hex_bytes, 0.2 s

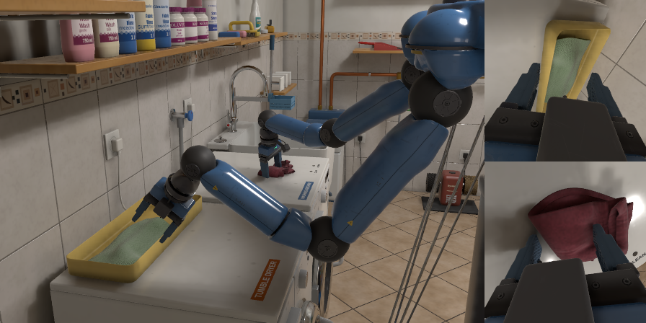R 109 592 1868, 8 96 26, 61 -26 75, 77. L -222 472 1064, -55 78 30, -77 -61 16, 70. Base. Camera 1471, 0 29 96, 100 2 0

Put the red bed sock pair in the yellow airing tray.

7FC80C8368038088039BF800800800800800800401800800800
